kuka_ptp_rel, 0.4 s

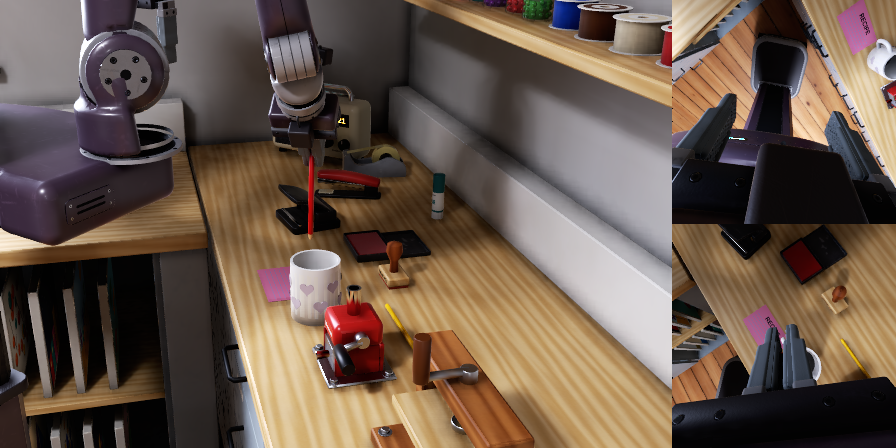R joints 43 1 37 130 100 33 19, 341 -291 260, 56 21 -80, 36 -93 0, 7. L joints -41 1 5 119 0 55 41, 286 -5 399, 0 0 -100, 0 -100 0, 94. Torso joints 874. Camera -677 -944 645, 79 48 -38, 52 -86 0

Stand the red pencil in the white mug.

R: PTP_REL {A1 -3.67, A2 4.19, A3 10.48, A4 -9.26, A5 10.67, A6 -2.93, A7 -9.21}
R: GRIP(0.0)
